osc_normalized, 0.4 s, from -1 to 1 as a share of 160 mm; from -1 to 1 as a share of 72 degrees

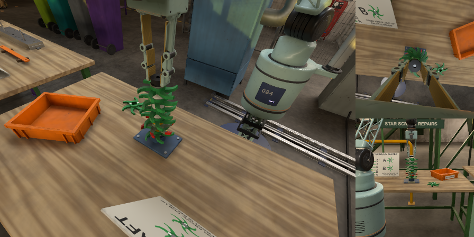R 742 -327 1081, 0 0 -100, -1 -100 0, 42. Base. Camera 1098 -48 1320, -65 -36 -68, -54 84 8

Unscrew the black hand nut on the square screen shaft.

[0.000, -0.002, 0.005, -0.001, 0.000, 0.382, 0.71, 0.000, 0.000, 0.000]
